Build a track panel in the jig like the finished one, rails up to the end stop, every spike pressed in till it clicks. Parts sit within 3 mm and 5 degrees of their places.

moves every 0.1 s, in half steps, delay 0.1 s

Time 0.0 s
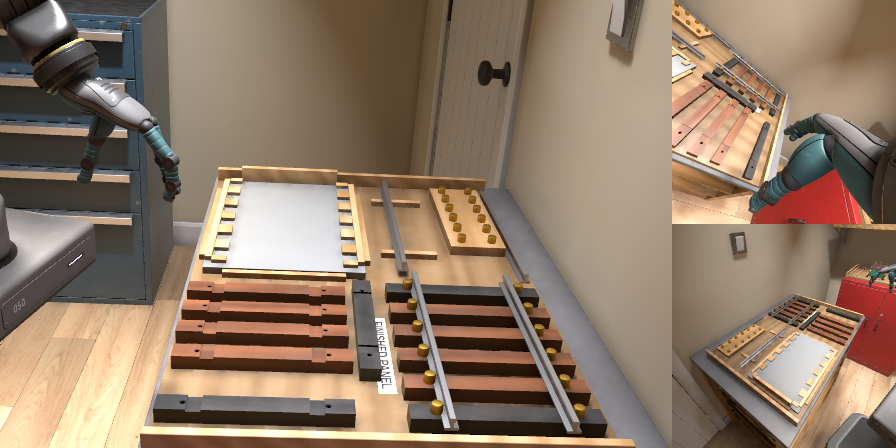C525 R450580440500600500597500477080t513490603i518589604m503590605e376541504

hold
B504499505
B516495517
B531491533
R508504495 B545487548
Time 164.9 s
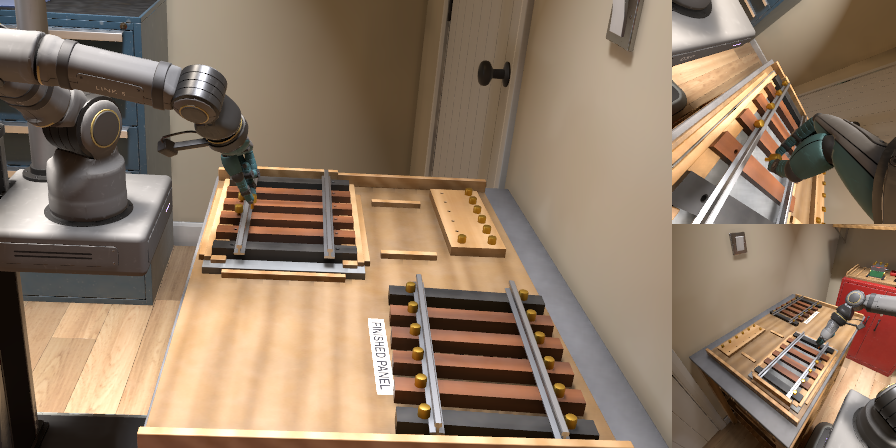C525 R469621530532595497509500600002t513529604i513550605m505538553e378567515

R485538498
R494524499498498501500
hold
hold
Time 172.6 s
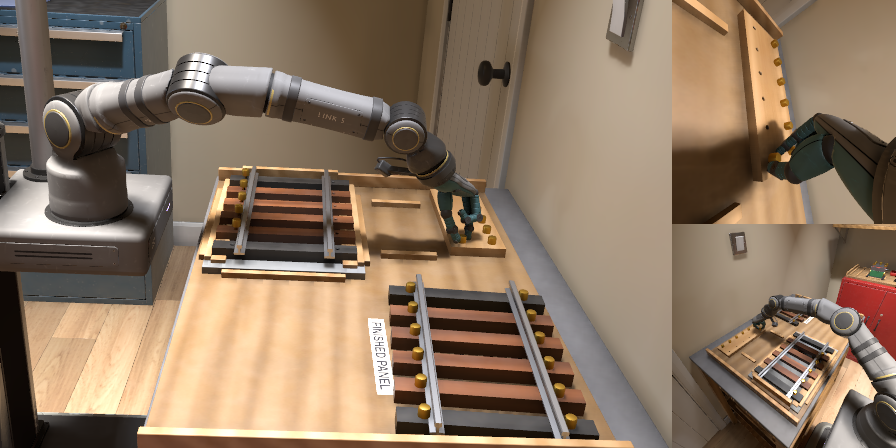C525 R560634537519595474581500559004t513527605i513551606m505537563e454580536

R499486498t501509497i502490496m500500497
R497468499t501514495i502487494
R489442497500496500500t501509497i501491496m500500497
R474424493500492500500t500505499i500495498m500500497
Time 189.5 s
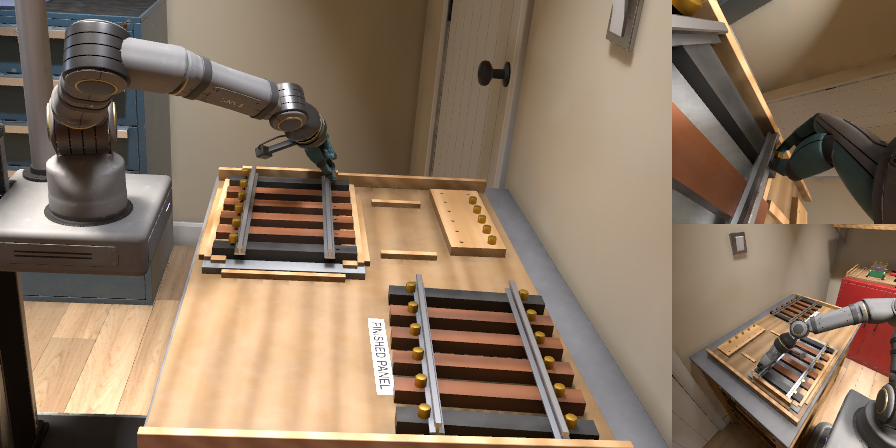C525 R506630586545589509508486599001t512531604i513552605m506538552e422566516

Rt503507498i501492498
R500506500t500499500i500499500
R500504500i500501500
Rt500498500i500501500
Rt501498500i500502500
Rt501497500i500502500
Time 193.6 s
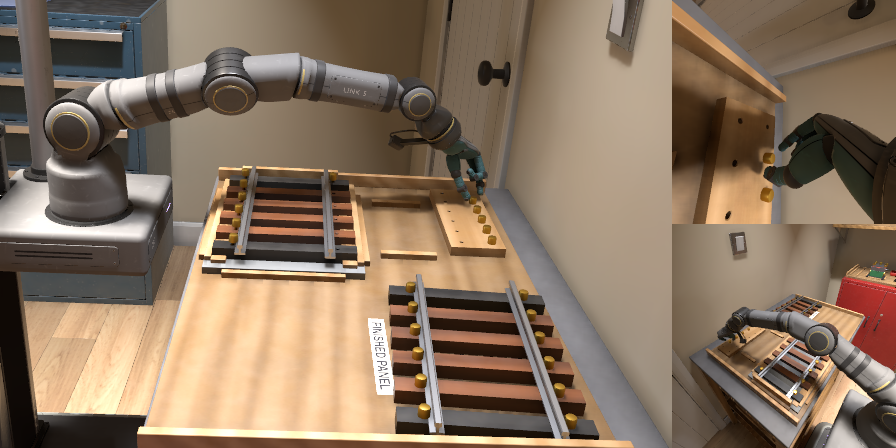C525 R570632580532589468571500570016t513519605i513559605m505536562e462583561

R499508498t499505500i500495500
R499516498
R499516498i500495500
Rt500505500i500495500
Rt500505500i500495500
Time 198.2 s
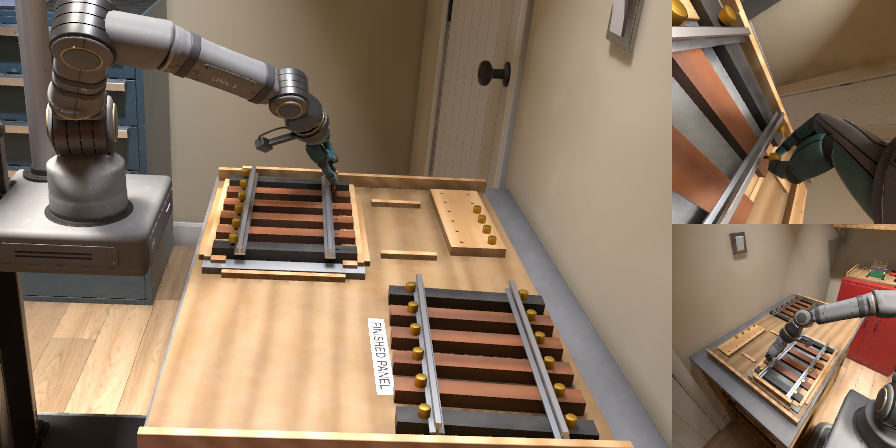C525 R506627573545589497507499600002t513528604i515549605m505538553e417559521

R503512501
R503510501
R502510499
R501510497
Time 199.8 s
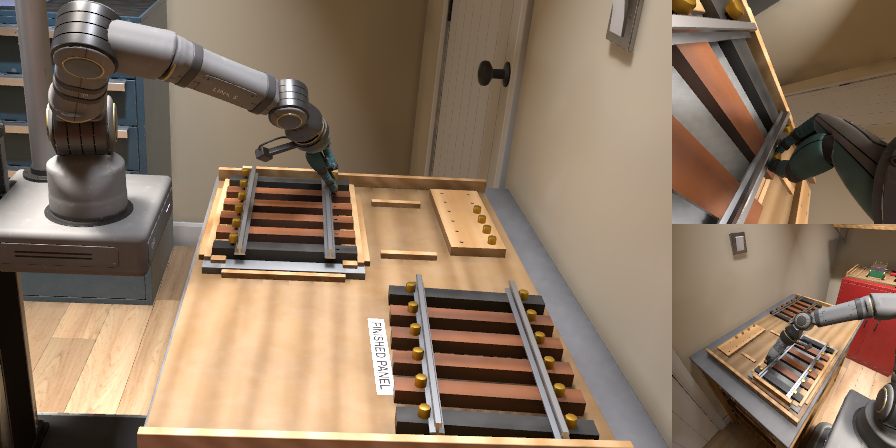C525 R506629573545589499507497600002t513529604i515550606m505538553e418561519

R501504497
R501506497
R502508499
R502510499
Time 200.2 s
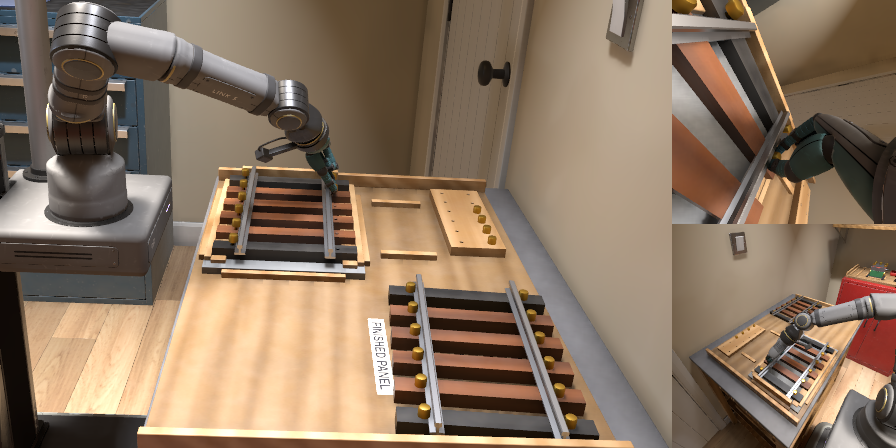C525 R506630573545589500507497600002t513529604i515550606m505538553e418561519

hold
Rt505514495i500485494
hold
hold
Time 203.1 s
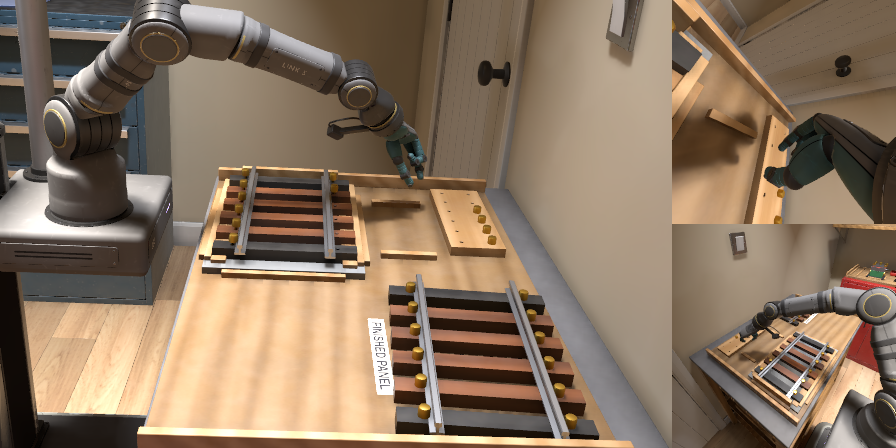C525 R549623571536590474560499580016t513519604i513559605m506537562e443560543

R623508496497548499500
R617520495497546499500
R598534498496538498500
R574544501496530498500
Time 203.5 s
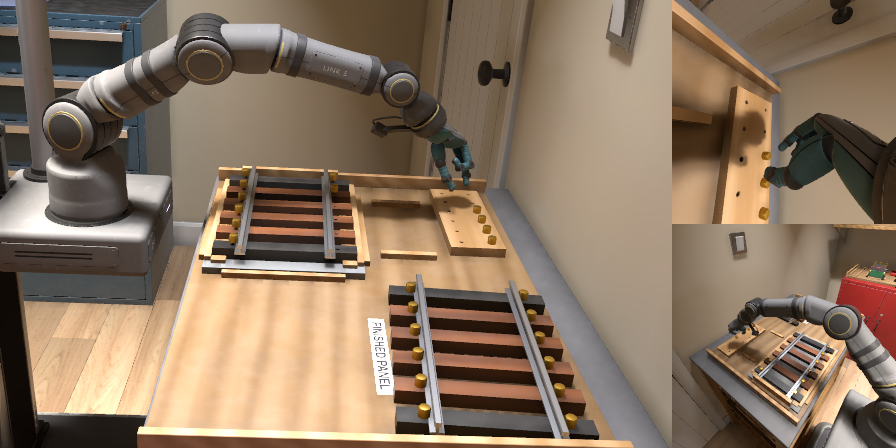C525 R565625570529590467576500565016t513519604i513559605m506537562e456573556

R545546500
R523540500
R509526499
hold
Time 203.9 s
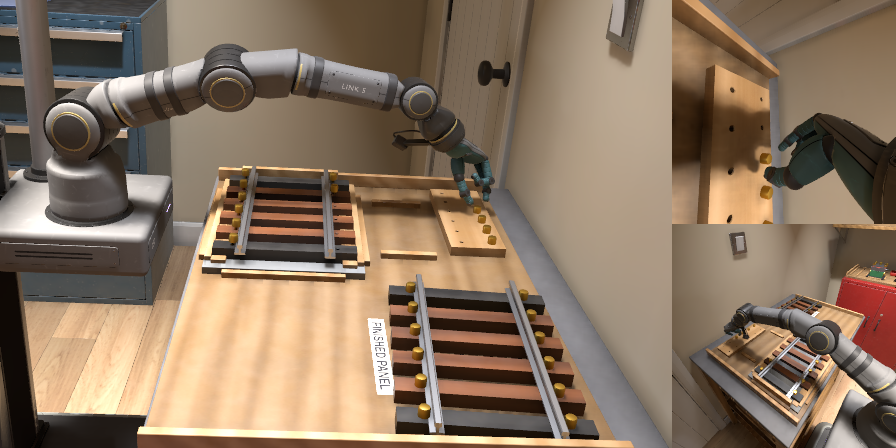C525 R571632570527589463581500559016t513519604i513559605m506537562e461582561

hold
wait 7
R499498498
hold
hold
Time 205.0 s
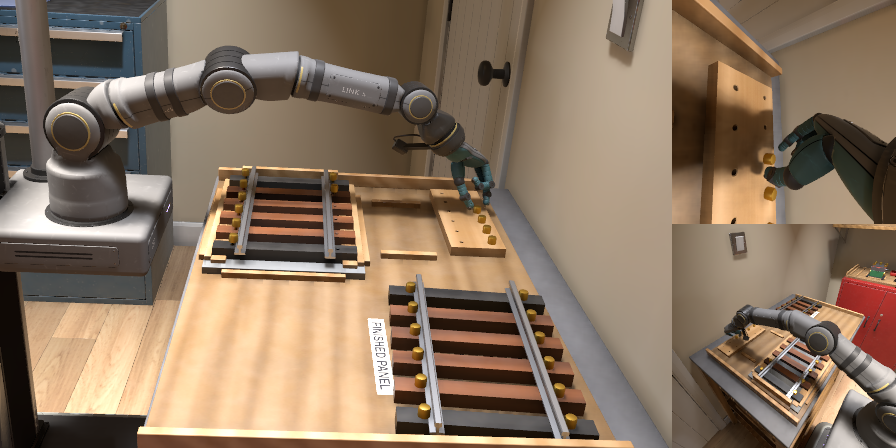C525 R571633570527589463581500559016t513519604i513559605m506537562e461582561

R499500498
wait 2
R499508498t500503500i500495500
R498514497
R498514497t500503500i500495500
Rt500503500i500495500
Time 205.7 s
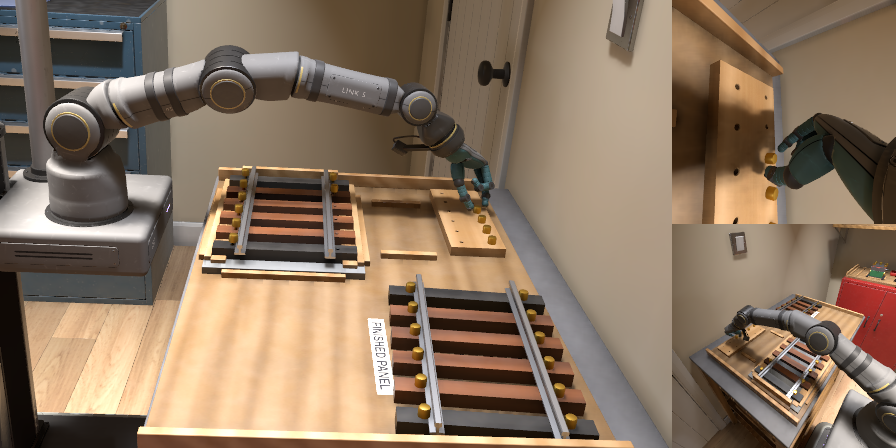C525 R571634569527589463581500559011t513522604i513555605m506537562e461582561

Rt499503500i500495500
R500500500t499503500i500494500
Rt500503500i501494500
Rt500504500i500499499
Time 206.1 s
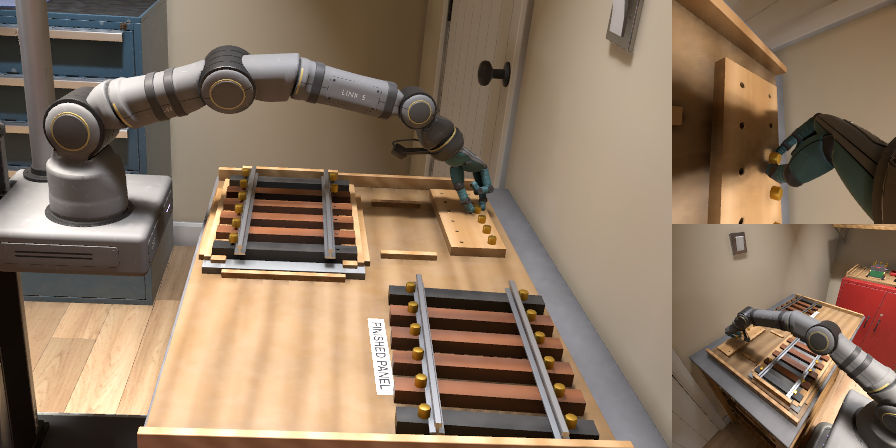C525 R571635569527589463581500559007t512524604i513551606m506537562e461582561

Ri500500499
R499498498t500504500
R499484498t500503499i501492498
R497466499t501507498i502487497m500500498
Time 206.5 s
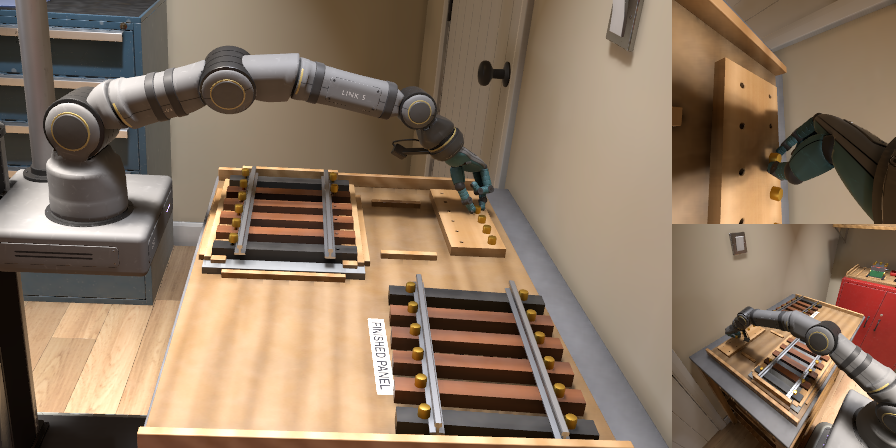C525 R571634569527589463581500559004t513527604i513551605m506537562e461582561

R483440496502494499500t501511496i503483494m500500497
R464426492501488502500t501508498i502489497
R428428483501474502500t501505498i501495498m500500497
R398446481501462502500t501506498
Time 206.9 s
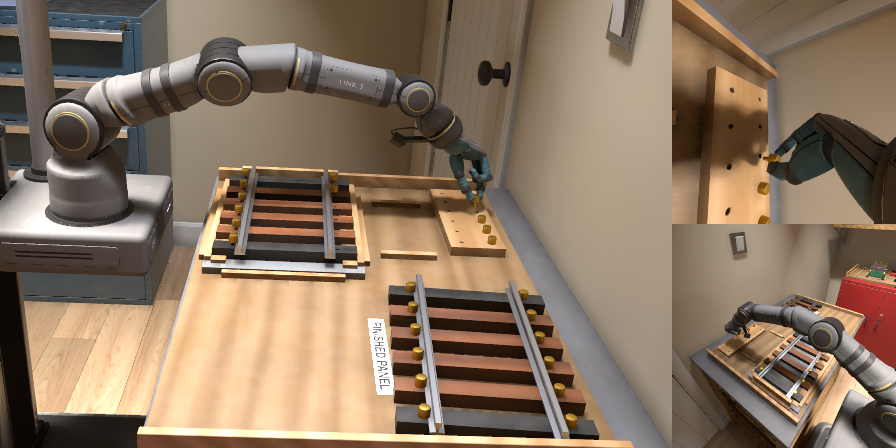C525 R566624568529589465577500564004t513526604i514548605m506537559e457573557

R376468476500454500500i501494498m500500497
R366484478500450500500t501508498i501492498
R363494477500448500500t501509497i501491497m500500497
R363498477500446500500t501511497i502489496e401466402
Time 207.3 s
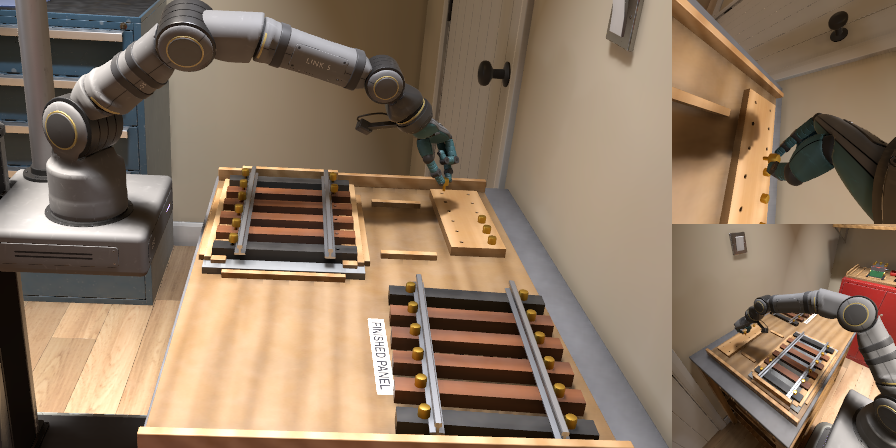C525 R549621565536589472561500579004t513526604i514548606m506537557e441559542

R365498476500446500500t501512497i502488496m500500498e401482406
R365498476501446502500t501513496i502487495m500500498
R367500477501448502500
R372504476501450502500m500501498
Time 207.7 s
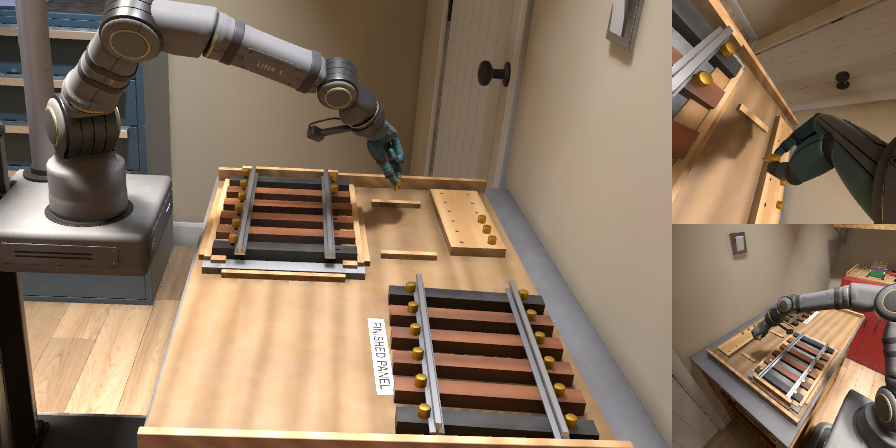C525 R528621562543589484536500593003t513526604i513548606m506537554e425556528

R385512478501454502500
R401520482501460502500
R433526488501472502500
R461528494
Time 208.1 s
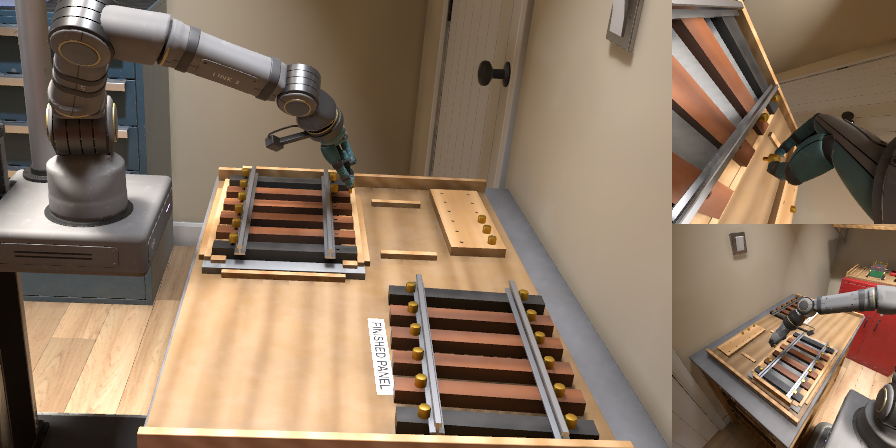C525 R510623559545589494512500599004t513527604i513548605m506538553e414558520

R483522496t501511497i502489496
R494512499t501507498i501493498
R499504498500498500500t501505498i501495498m500499501
hold
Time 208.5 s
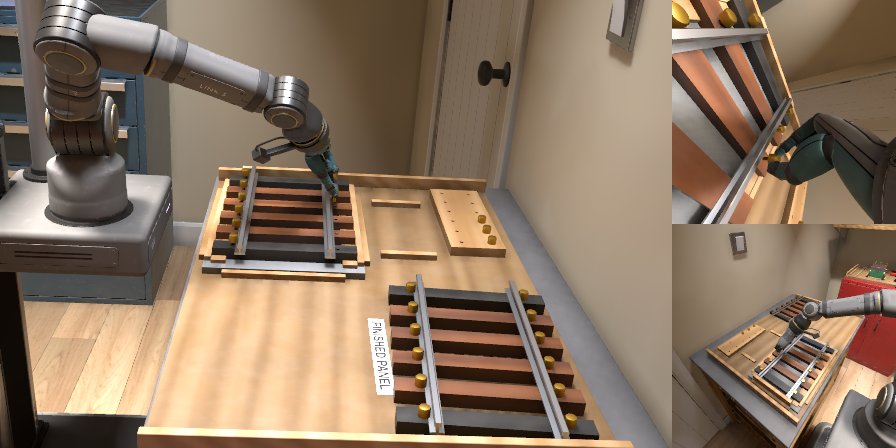C525 R506626558545589496508500600004t513526604i513548606m506538553e413559519

R500500500t501506499m500499502
hold
hold
hold
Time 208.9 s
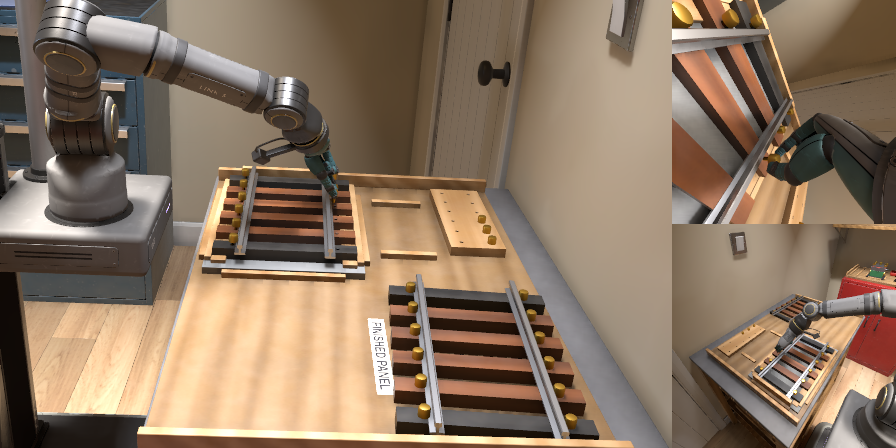C525 R506626558545589497507500600004t513526604i514548605m506537554e413560519

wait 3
R503500501
hold
hold
R502500499
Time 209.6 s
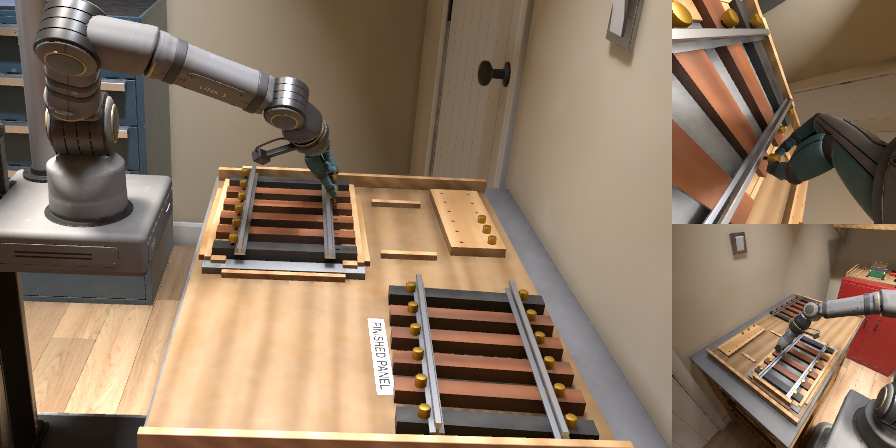C525 R506626559545589497507500600004t513526604i513548605m506537555e413560519

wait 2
R501506502t501508497i501492497
R500510504t501509497i501491497m500501499
R501514506
R503512505
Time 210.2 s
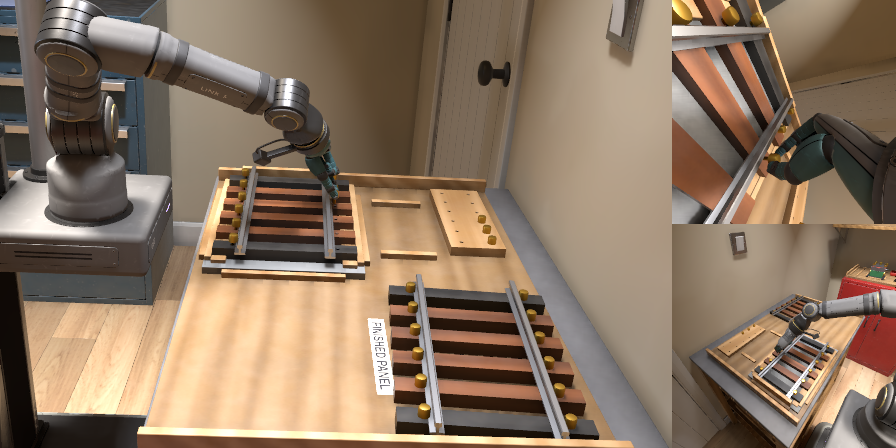C525 R507627559545589497507500600004t513527604i513548605m506538554e414560518

R502510503
R502510499
R499510498
R501512497t501510498i502489497m500500499
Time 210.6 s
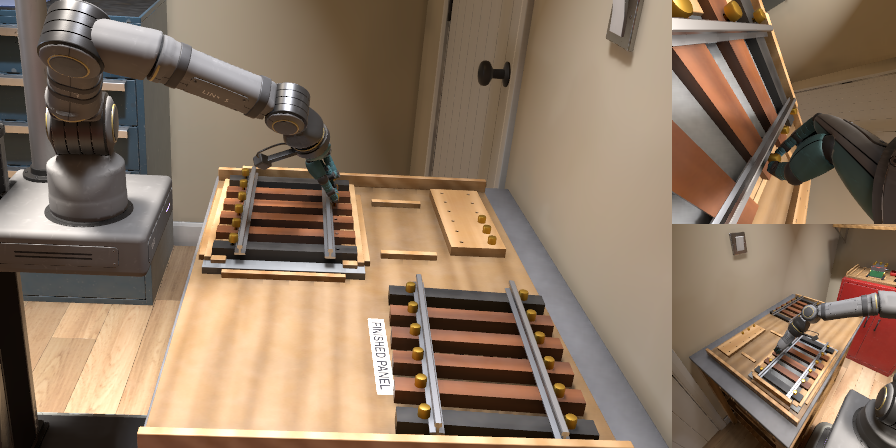C525 R507629559545589497507500600004t513527604i513548605m506538554e414560518

R502512499t502512497i502487496
R502514499t502514496i502485495
Rt503515495i503483493
Rt504517494i503481492
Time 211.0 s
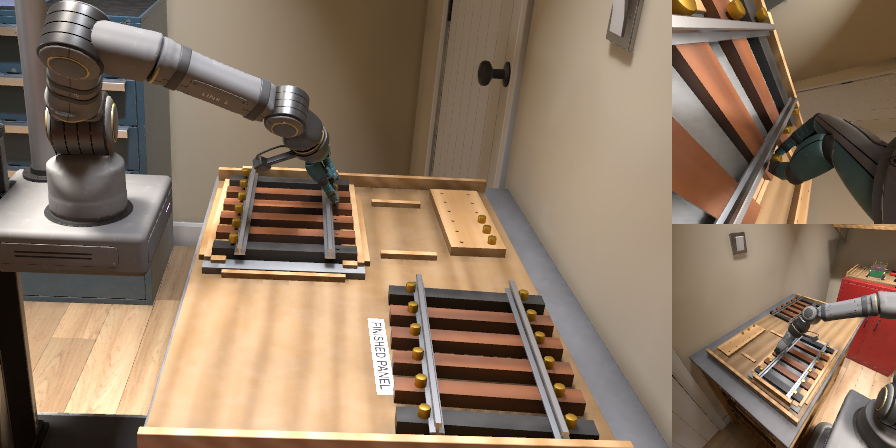C525 R507630559545589497507500600003t511528604i513549606m506538553e415561518

Rt505519493i504479491
hold
Rt505518493i501479490
hold
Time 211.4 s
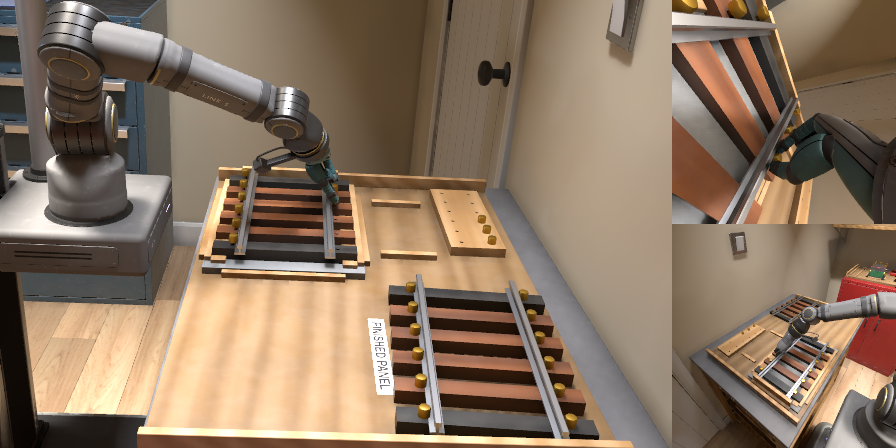C525 R507630559545589497507500600002t511528604i514548606m506538553e415561518

Rt503509497i502489496
Rt500501500i501500500
R502502496t500499500i501501500
Rt500498500i501501500
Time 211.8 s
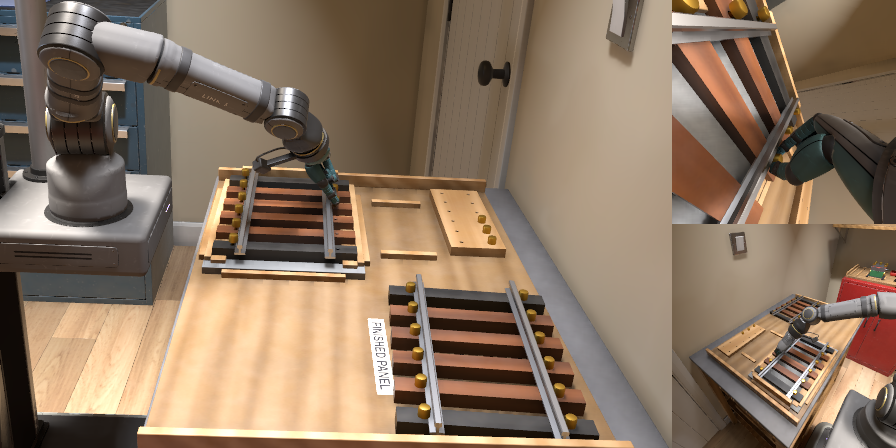C525 R507630559545589497507500600005t510527604i514550606m506538553e415561518

R502496499i501501500
R500492500t500497500i500502500
R502480499500502500500t501492500i499510499m500499504
R506466499t502493501m500498506
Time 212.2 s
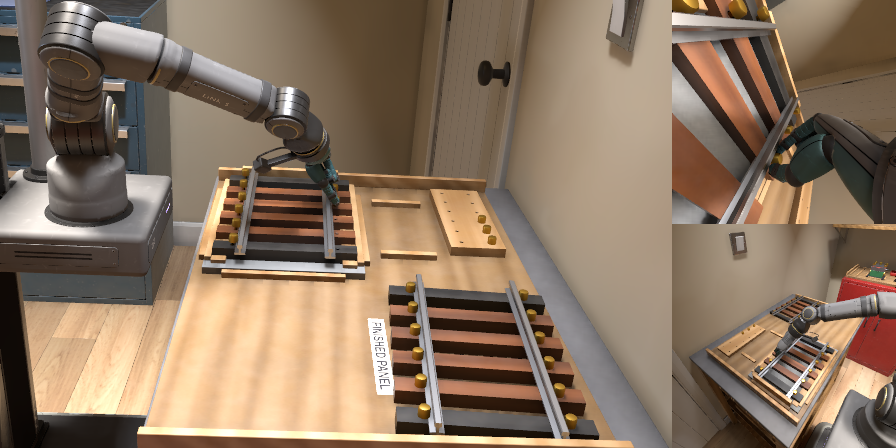C525 R507629559545589497507500600009t510524604i514553606m506538553e414561518

R528460499500510500500t502496500i499506499m500498506
R560468502500522500500m500500505
R592480504500536500500t501500500m500501504
R613490503500544500500
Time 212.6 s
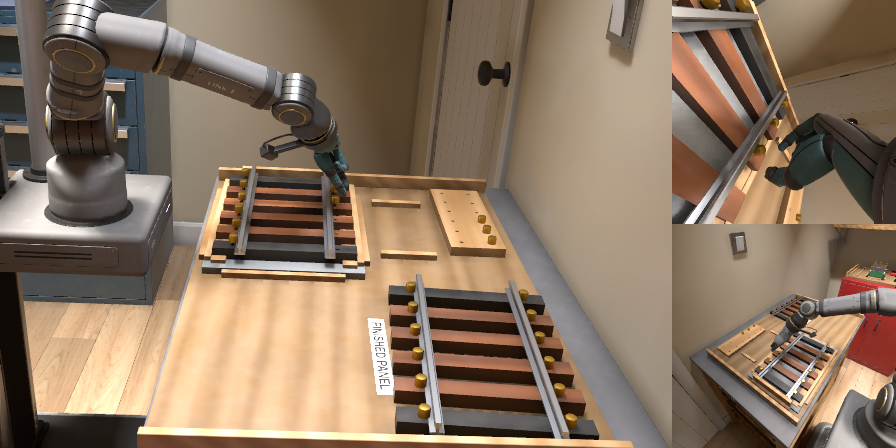C525 R516624559544589491520500598016t512520604i513559605m506537561e418558522

R621494502500548500500
R624496503501548497500
R626496501501548497500
R626498501499548498500
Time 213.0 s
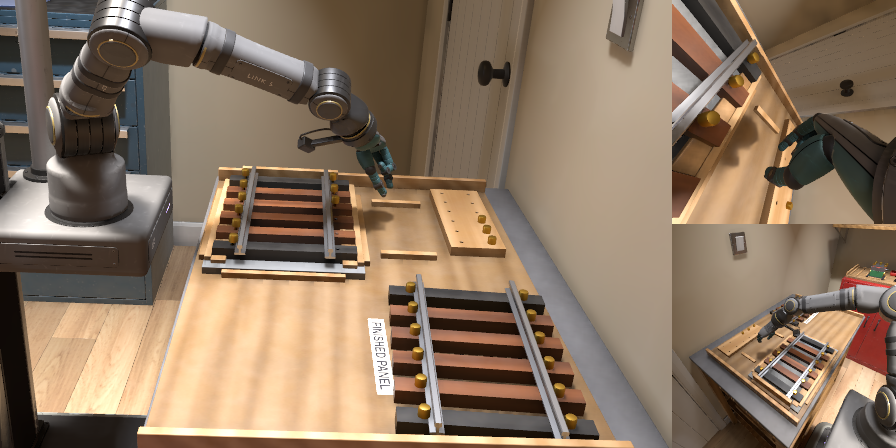C525 R536624559540590480545500590016t512519604i513559605m506537562e432559530

R626498501499550498500
R627500503499550498500
R627502503499550498500
R624508503499548498500
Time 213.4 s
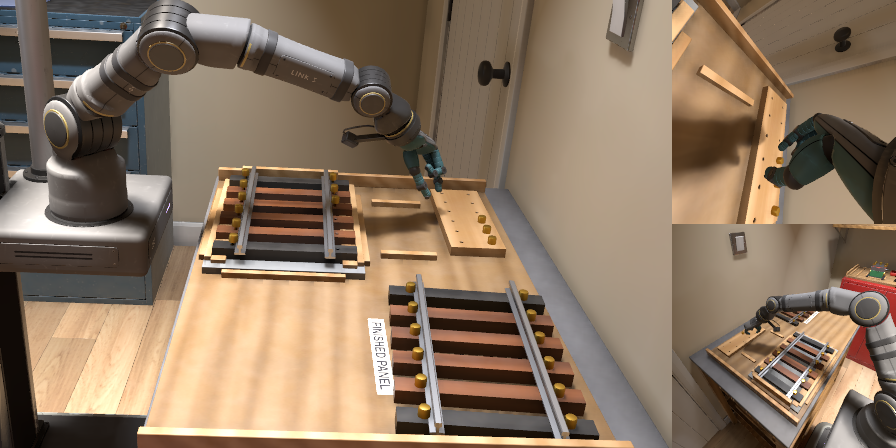C525 R553624559534590472565500576016t512519604i513559605m506537562e446564543

R611520504498542497500
R592534504498536497500
R565542502498526497500
R539542502
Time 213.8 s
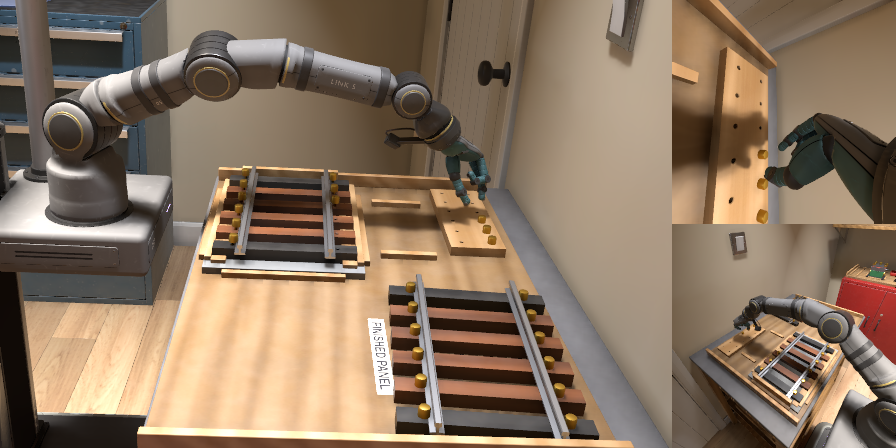C525 R569628559527590465579500561016t512520604i513559605m506537562e459578554

R518532498
R506520499
hold
hold
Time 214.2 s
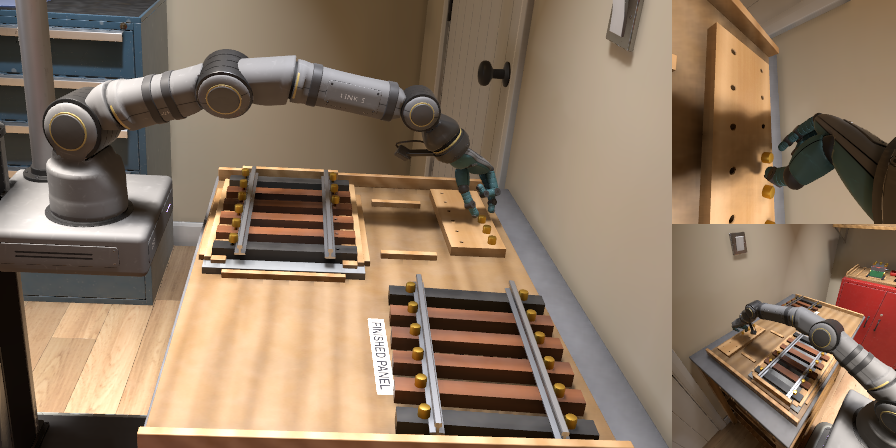C525 R571632559527589464581500559016t512520604i513559605m506537562e461583556

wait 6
R499498498
hold
hold
hold
R500508500t500504500i499496500
R498518501
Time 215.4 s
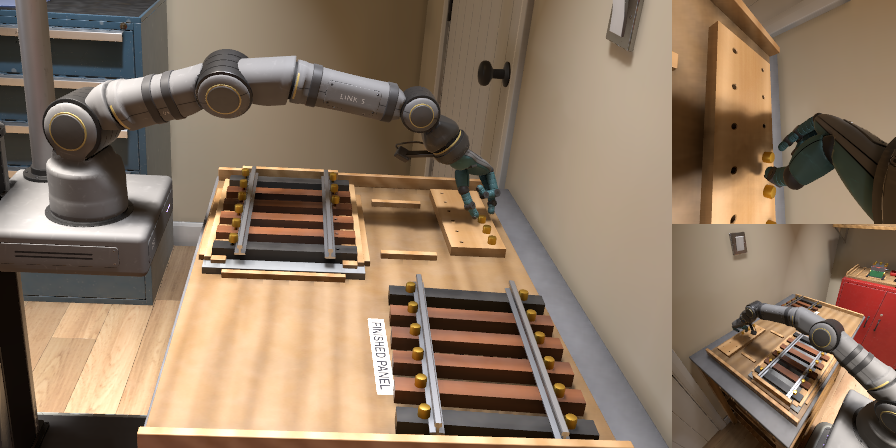C525 R571632559527589464581499559015t512520604i513559605m506537562e461583556

R497518499t500504500i499496500
Rt500504500i500495500
Ri500495500
R500500500t500503500i501495500
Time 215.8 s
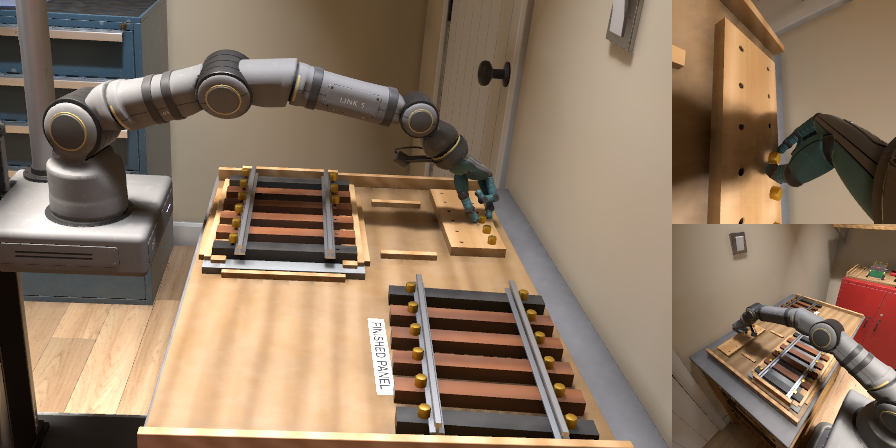C525 R571635559527589463581500559008t513524604i513554605m506537562e461583556

Rt500503500i501495500
Rt500504500i501495500
Rt500504500i500500499
R499498498t500502499i500496498
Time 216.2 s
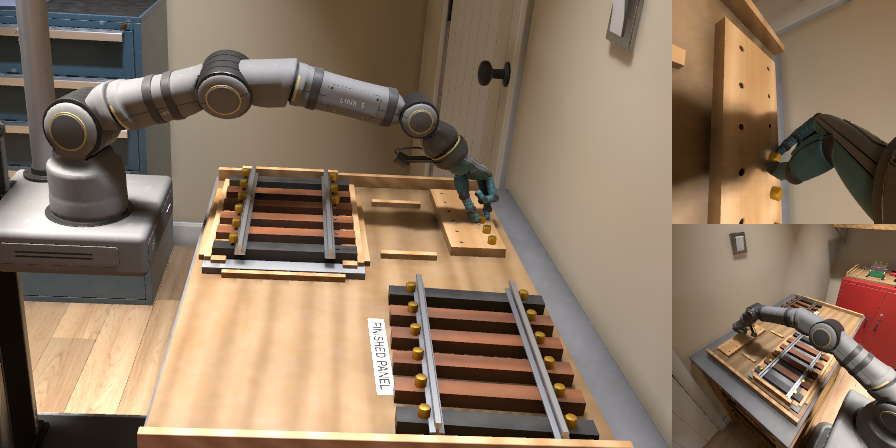C525 R571635559527589464581499559004t513527605i513551606m506537562e461583556

R499486498t501507498i501491497m500500499
R497466499t501511496i502486495m500500497
R483440496500494500500t501508497i502490497
R463424490500486500500t500505499i501495499m500500497
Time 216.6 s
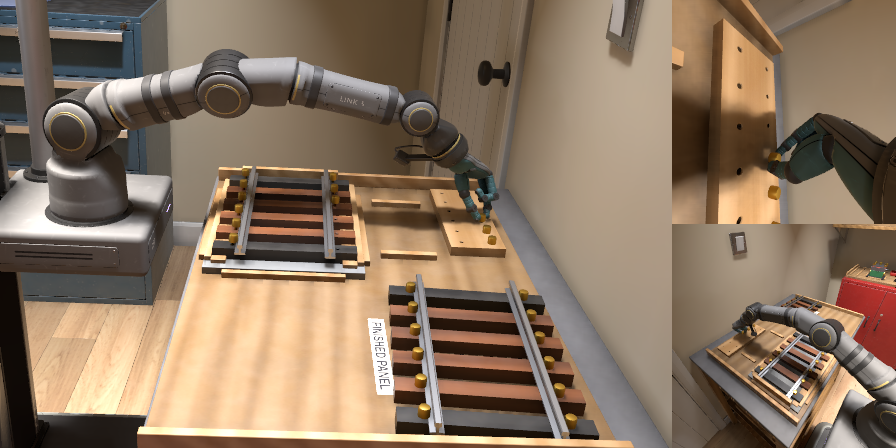C525 R571631559527589464581499559003t513528604i513549605m506537560e460581555

R429430481501474502500m500500497
R399446474501462502500
R378468470501454502500t501507498i501493498m500500497
R368482469500450500500t501508497i501492497
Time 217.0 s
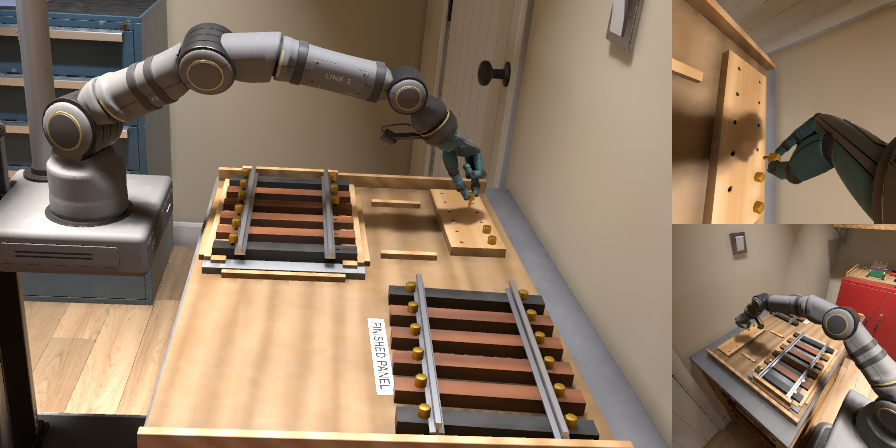C525 R560622556532589468571500570004t513527604i514550606m506537557e449566545

R364492472498448501500t501509497i501490497m500500498
R364496472498446501500t501510497i501489496m500500498
R364500472500446500500t501512496i502488495m500500498
R365500469501446502500e399492422
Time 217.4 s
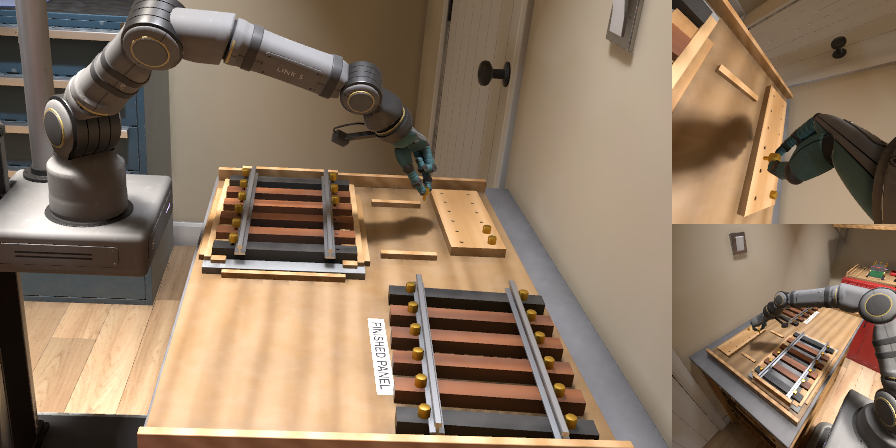C525 R539620552540589477549500587003t513527604i513549605m506537554e432558531

R368502469501448502500
R372504469501450502500t502513496
R386512472503454501500
R402520476503460501500
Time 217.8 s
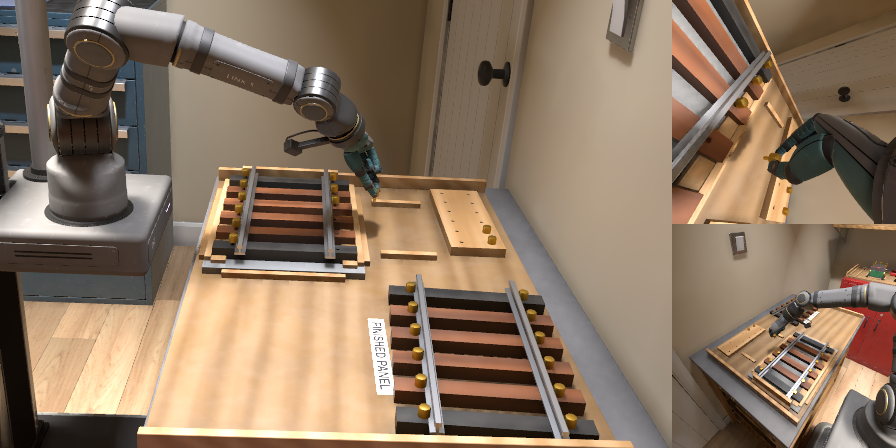C525 R518621547544589489523501597003t513528604i513549605m506537553e417558521

R433526483501472502500
R460528489
R483522496t501510497i502490497m500501499
Rt501506498i501494498
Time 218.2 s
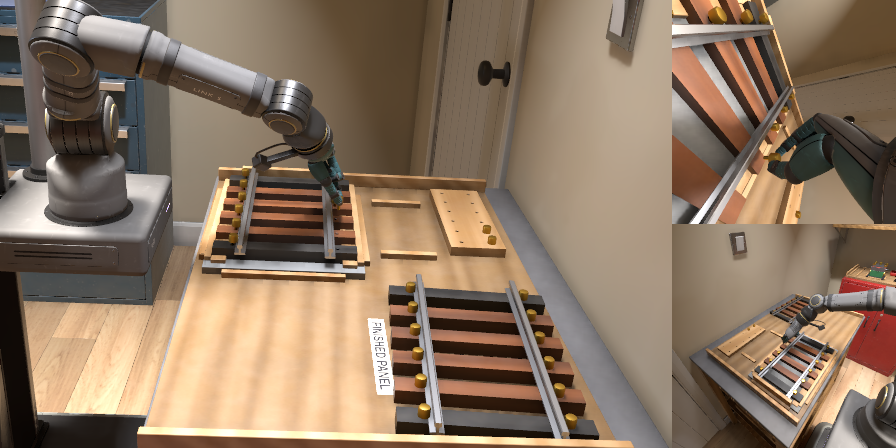C525 R507625545545589496508500600003t513528604i513549605m506538553e412560517

Rt501505499i501496499m499500500
Rm500499501
Rt500505499
Rm500500501
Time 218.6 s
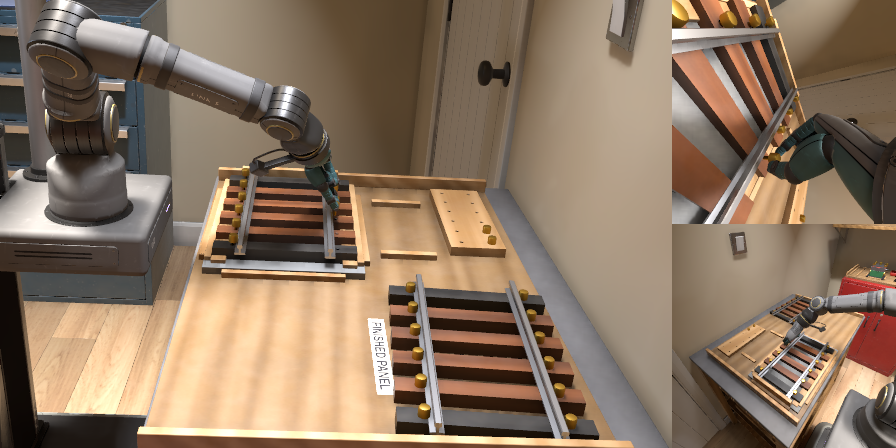C525 R507626545545589496508500600004t513527604i514550605m506537553e412560517

hold
hold
hold
hold
R502500499
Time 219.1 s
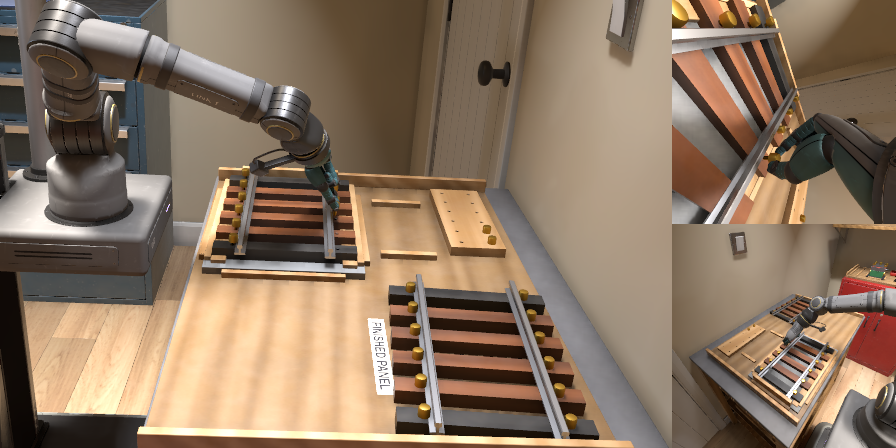C525 R507626545545589496508500600004t513527604i514550605m505537554e412560517

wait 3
R501506502t501508498i500492498
R502510503502500499500i501492497
R503514505t501509497i501491497m500500499
R505512504t501509497
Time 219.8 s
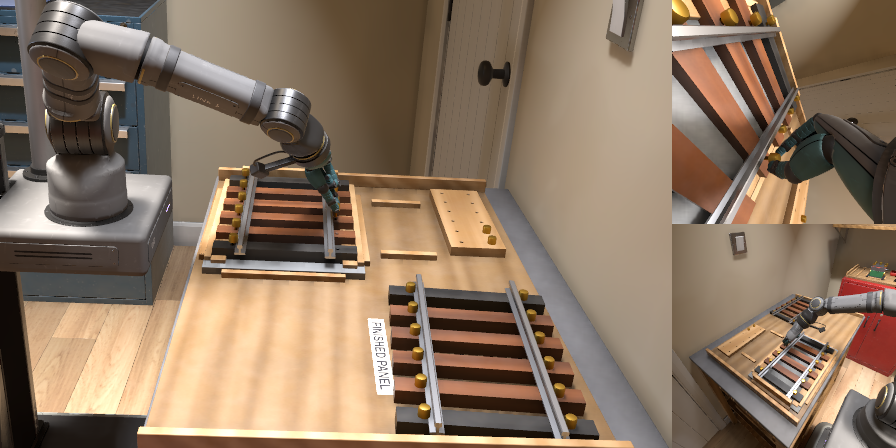C525 R507627545545589497508500600003t513527604i513549605m505538554e412561517

R503510501
R502510499
R501510497
R501512497t502510497i502490497
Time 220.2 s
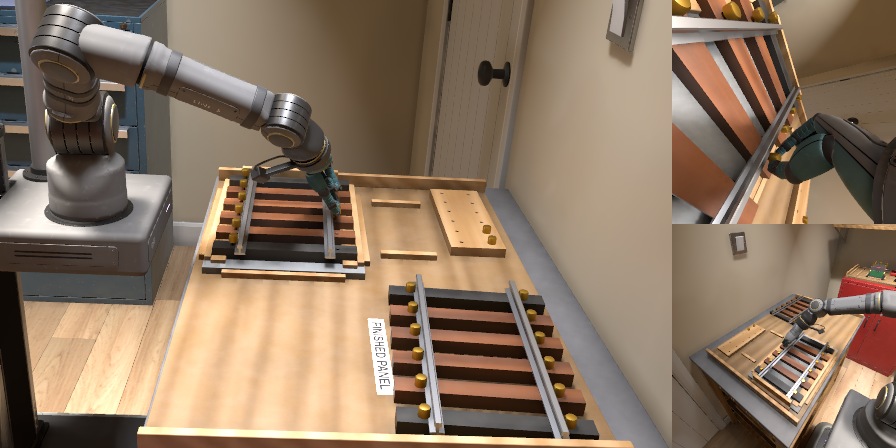C525 R507629545545589497508499600003t512528604i513549605m505538553e413562516

R501512497t502512496i502488496
R502514499t502514496i502486495
R502512499t503516495i503484494
Rt504517494i504482493
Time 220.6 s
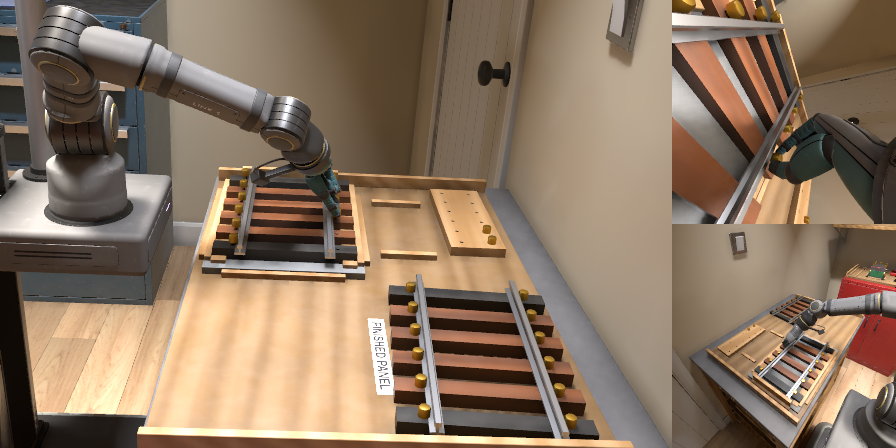C525 R507630545545589497508499600002t511529604i513549605m505537553e413562516

Rt505519493i504480491
Ri500479490
hold
Rt507519493i501481492
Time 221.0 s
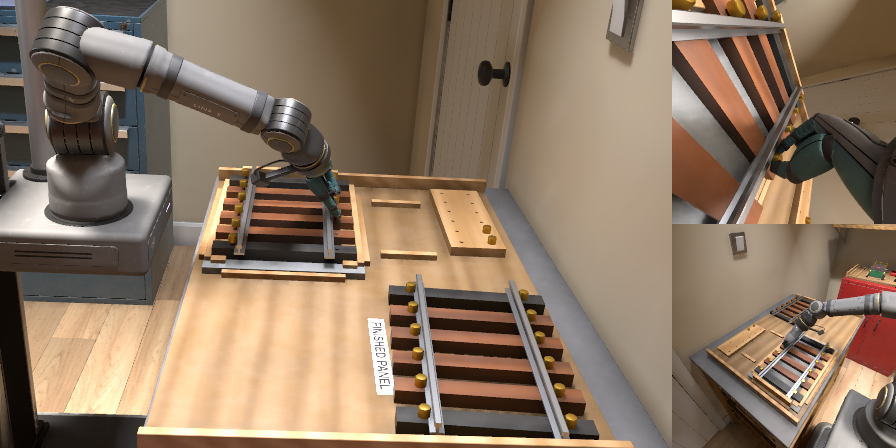C525 R507630545545589497508499600002t510529604i513549605m505537553e413563516

Rt504510497i502490497
R502502499t500501500i502500500
Rt499499500i500501500
R502502499t499499500i500501500
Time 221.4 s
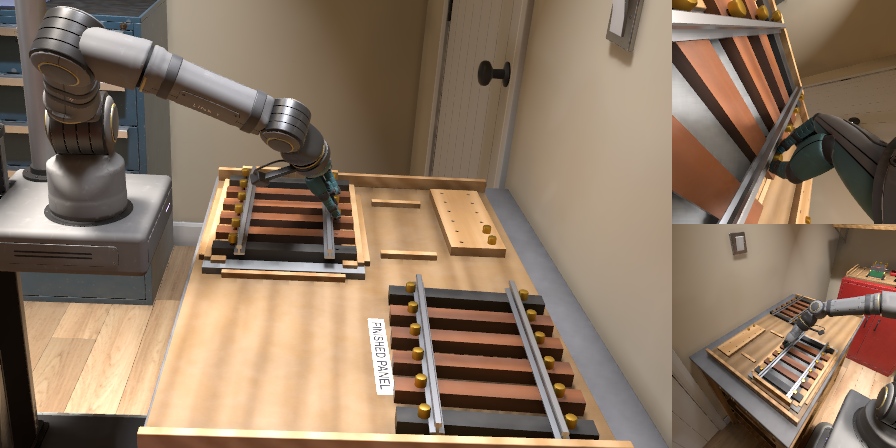C525 R507630545545589497508499600004t510527604i515551606m505537553e413562516

R502498499t500498500i500501500
R502492499t500497500i500502500
R504480500t501492500i499508499m500499503
R510468501500502500500t502494500i499508499m500500505
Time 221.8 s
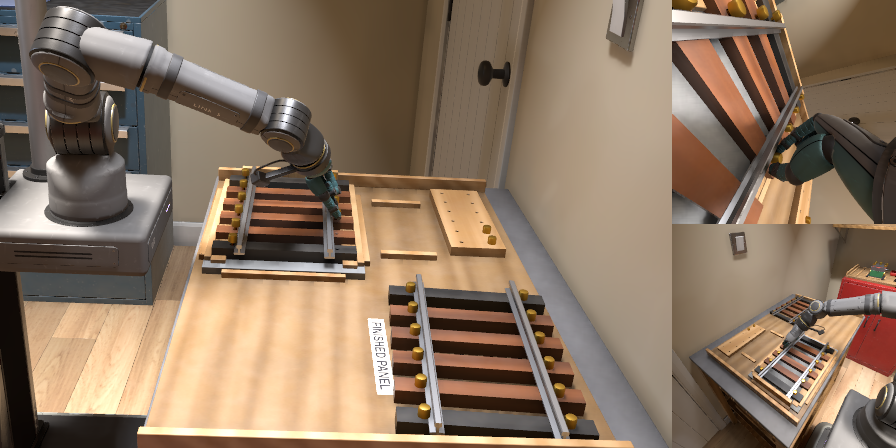C525 R508629545545589497508499600008t510524604i515553606m505537553e413562516

R531462504500512500500i498506499m500500506
R563468506500524500500t502498500i499502500m500500505
R594478507500536500500m500500504
R611486508500542500500m500500503
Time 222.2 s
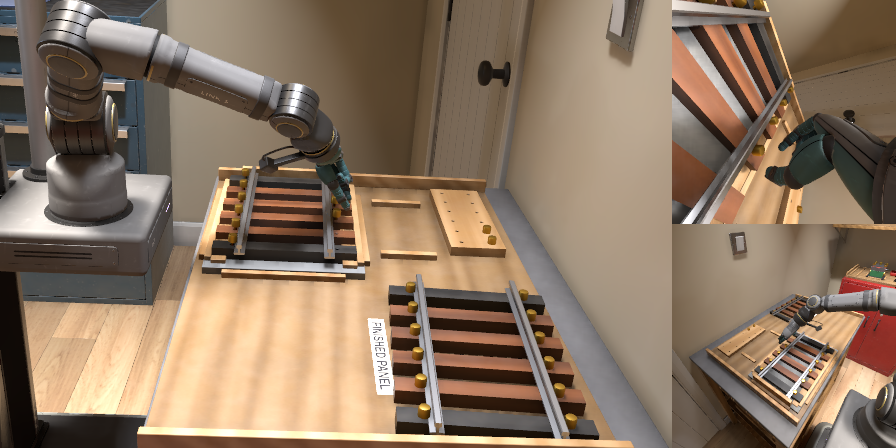C525 R515624545544589492518499598015t512520604i513559605m505537560e417560519

R621492509500546500500
R624496510499548498500
R624498510499548498500m500500501
R624498510499548498500
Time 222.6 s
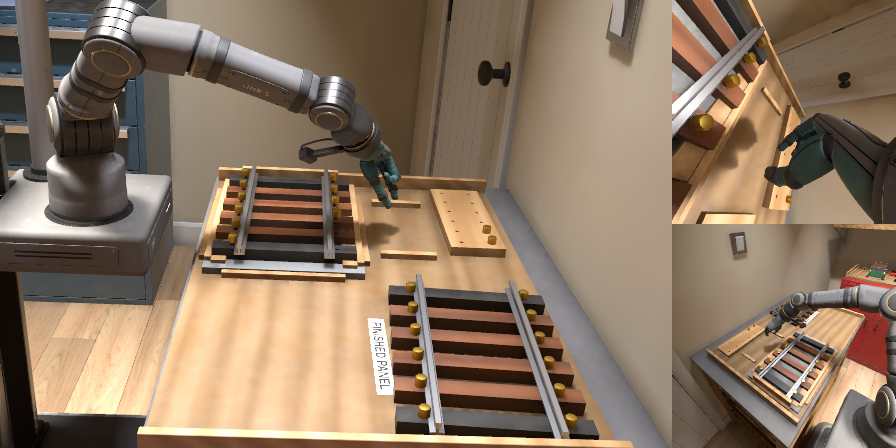C525 R535623546540590481542500591015t513520604i513559605m505537562e431561527

R624498510499548498500i499500500
R626500509499550498500
R626504509499548498500
R624510510499548498500
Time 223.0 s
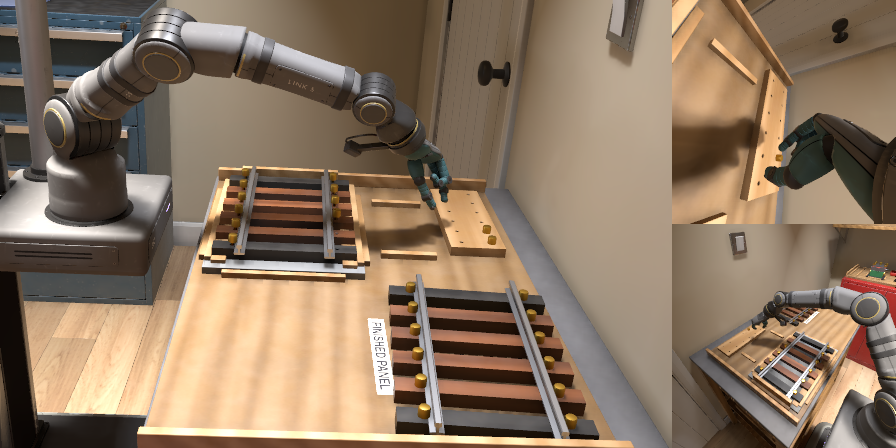C525 R554624547534590472565500576016t513520604i512559605m506537562e446567538

R611520511499542498500
R591534509497536499500
R564540507496526498500
R535542504
